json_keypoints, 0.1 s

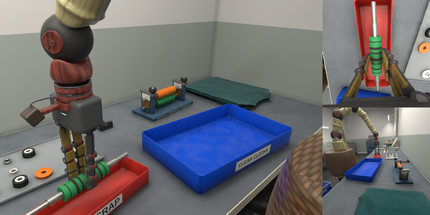R 459 324 92, 0 0 -100, 97 26 0, 30. Base. Camera 28 470 434, 72 -58 -39, -62 -79 2
{"arm": {"points": [459.7, 324.1, 211.9, 435.2, 317.3, 91.9, 483.8, 330.2, 91.8]}, "base": [0.0, 0.0, 0.000]}

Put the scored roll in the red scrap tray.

{"arm": {"points": [460.4, 323.1, 207.1, 440.8, 317.7, 87.1, 480.0, 328.1, 87.1]}, "base": [0.2, 0.1, 0.000]}
